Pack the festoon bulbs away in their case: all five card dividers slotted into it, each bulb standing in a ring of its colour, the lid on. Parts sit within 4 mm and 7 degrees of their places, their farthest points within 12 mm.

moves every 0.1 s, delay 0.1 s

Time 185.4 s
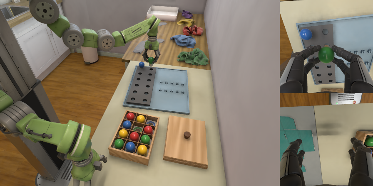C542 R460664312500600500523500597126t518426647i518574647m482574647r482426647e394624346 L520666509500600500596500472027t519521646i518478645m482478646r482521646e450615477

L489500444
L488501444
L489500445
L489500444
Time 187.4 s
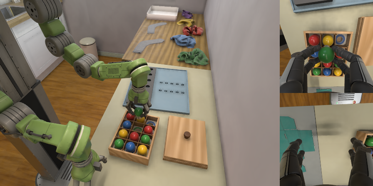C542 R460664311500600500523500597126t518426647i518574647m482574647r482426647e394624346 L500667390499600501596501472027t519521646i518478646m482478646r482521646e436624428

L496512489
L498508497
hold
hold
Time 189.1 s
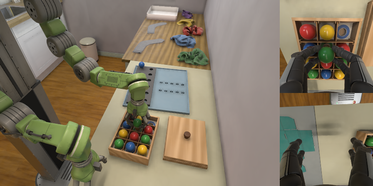C542 R460664311500600501523500597126t518426647i518574647m482574647r482426647e394624346 L499678383499600500596501472027t519521646i518478646m482478646r482521646e436627426

L498512500t500494498i501508497m501509497r501491497
L498507501t500498499i500503499m500503499r500497499
L499501501t500501500i500499500m500499500r500501500
Lt500501500i500499500m500499500r500501500
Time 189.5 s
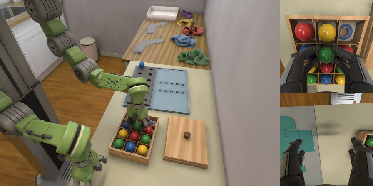C542 R460664311500600501523500597126t518426647i518574647m482574647r482426647e394624346 L499682383499600500596501472029t519522646i518478646m482478646r482523646e435628426

Lt500502500i500498500m500498500r500502500
Lt500502500i500498500m500497500r500502500
Lt500505500i500495500m500494500r500505500
Lt500506500i500493501m500493501r500506500
Lt500507500i500492501m500492501r500507500
Lt500507501i500492501m500492501
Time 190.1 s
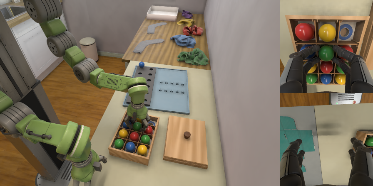C542 R460664311500600501523500597126t518426647i518574647m482574647r482426647e394624346 L499682383499600500596501472034t519525646i518475645m482475645r482526646e435628426

Lt499508502m500492502r500506501
L499498501i500492502m500491502
L499496501t499508502i500492502
Lt500501500i500500501m500497500r500504501
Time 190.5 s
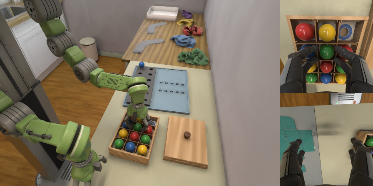C542 R460664311500600501523500597126t518426647i518574647m482574647r482426647e394624346 L498681383499600500596501472046t518531647i518469646m482469647r482529646e435628426

Lt501497499i500504499m500504499r500500501
Lt501496499r500497500
Lm500504500
L499498501
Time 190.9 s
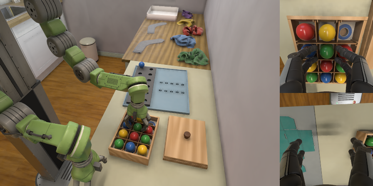C542 R460664311500600501523500597126t518426647i518574647m482574647r482426647e394624346 L499681383499600500596501472045t519531646i518469647m482469647r482532647e435628426

L500491503i500501500
L500484508m500501500
L500482522
L501483536
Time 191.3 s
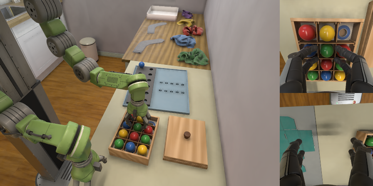C542 R460664311500600501523500597126t518426647i518574647m482574647r482426647e394624346 L499677384499600500596501472043t519529646i518471646m482471647r482530647e435627427

L501490548
L502497555
L502500557
L502500556
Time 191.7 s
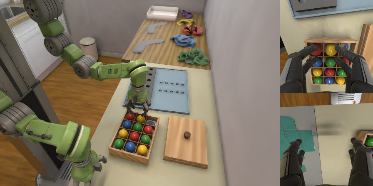C542 R460664311500600501523499597126t518426647i518574647m482574647r482426647e394624346 L499673403500600500596500472043t519529646i518471646m482471647r482530647e432629436

L502501556
L502501556
L502501556
L502500556
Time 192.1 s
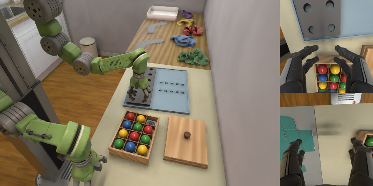C542 R460664311500600501523499597126t518426647i518574647m482574647r482426647e394624345 L500673428499600499596500472043t519529646i518471646m482471647r482530647e428630445

L502500556
L502501556
L502501556
L502500555
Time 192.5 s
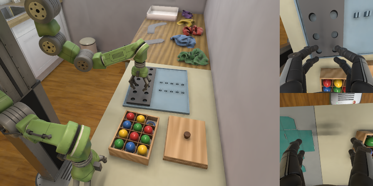C542 R460664312500600501523500597126t518426647i518574647m482574647r482426647e394624345 L501674452499600499596500471043t519529646i518471646m482471647r482530647e427630453

L502500555
L502500556
L501500556
L502500555
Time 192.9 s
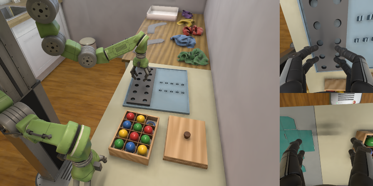C542 R460664312500600501523500597126t518426647i518574647m482574647r482426647e394624345 L502674476499600499596501472043t519529646i518471646m482471647r482530647e429628460

L501500555
L502500555
L502500555
L502499554
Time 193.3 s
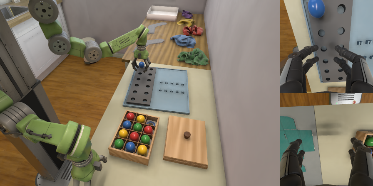C542 R460664312500600500523500597126t518426647i518574647m482574647r482426647e394624345 L503675501499600499596501472043t519529646i518471646m482471647r482530647e434625470

L501499548
L501499541
L500499531
L500499521
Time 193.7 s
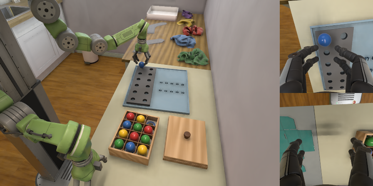C542 R460664312500600500523500597126t518426647i518574647m482574647r482426647e394624345 L504675522499600499596501472043t519529646i518471646m482471647r482530647e440620481

L500499509
hold
hold
hold
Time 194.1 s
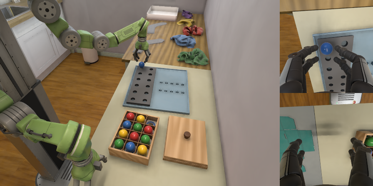C542 R460664312500600500523500597126t518426647i518574647m482574647r482426647e394624345 L504675528499600500596501472043t519529646i518471646m482471647r482530647e441618485

hold
L498499499
L498499498
hold
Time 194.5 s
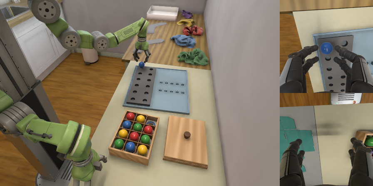C542 R460664312500600500523500597126t518426647i518574647m482574647r482426647e394624346 L504675528499600500596501472043t519529646i518471646m482471647r482530647e441619484

hold
hold
L499505499
L499511500
L499516500
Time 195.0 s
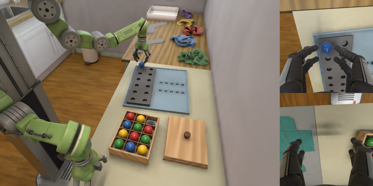C542 R460664312500600500523500597126t518426647i518574647m482574647r482426647e394624346 L504676528499600500596501472043t519529646i518471646m482471647r482530647e441619484

L499517500
L499515499
L499511499t500498500i500502500m500503500r500497500
L499507499t500496500i500504500m500505500r500494500
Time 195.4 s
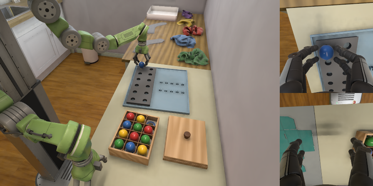C542 R460664312500600500523500597126t518426647i518574647m482574647r482426647e394624346 L504683528499600500596501472043t519529646i518471646m482471647r482530647e441621484

Lt500496500i500504500m500505500
Lt500496501i500504501m500505500r500494500
Lt500496501i500504501m500504500
Lt500497500i500504500m500505499r500495499
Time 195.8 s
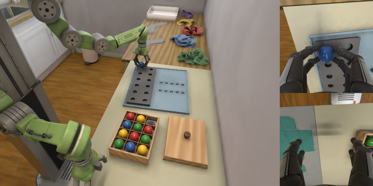C542 R460664312500600500523500597126t518426647i518574647m482574647r482426647e394624346 L504685528499600500596501472034t519525646i518475646m482476647r482524647e441621484

Lt500495498i500509497m500510497r500490497
Li500507497m500508497r500491497
L498495499t500497498i500506498m500506498r500493498
L498491499t500496498i500506498m500507498r500492497
